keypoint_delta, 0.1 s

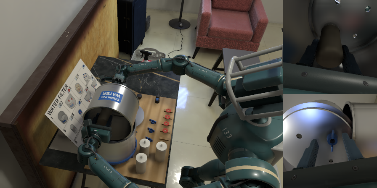R -110 820 832, -18 -1 -98, -24 97 4, 50. L -132 825 723, 20 13 97, 98 1 -20, 46. Base. Camera 1836, 2 69 73, 100 -3 0

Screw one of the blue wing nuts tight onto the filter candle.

R515497502499500499498500500 L500500500491499503511499499 B500500500
